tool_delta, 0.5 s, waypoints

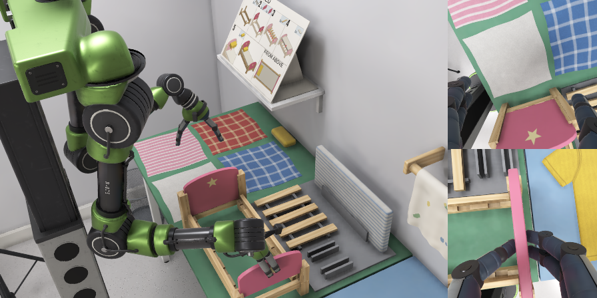R 35 1122 919, 34 94 7, 39 -7 -92, 6, tips 0 -13 144, 12 10 146, -12 10 146. L -171 1058 1440, 0 100 0, 100 0 -1, 126, tips 0 75 145, 12 -74 147, -12 -74 147. Base. Camera 1292, -5 61 79, 100 8 0

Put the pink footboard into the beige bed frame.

R495499513500500500494t500518492i500482491m500484493 L500500500500500500500 B500500500
